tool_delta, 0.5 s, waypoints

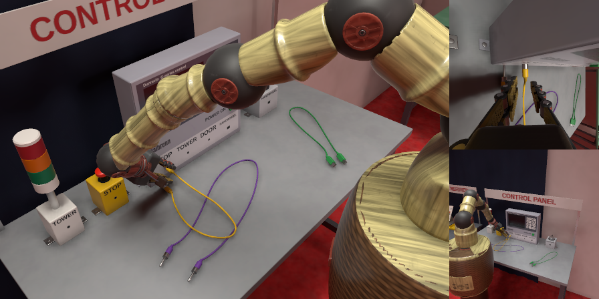R -191 806 889, 30 72 62, 51 -67 54, 28. Base. Camera 1735, -1 63 78, 100 2 0

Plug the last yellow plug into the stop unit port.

R479504482558499517500 B500500500
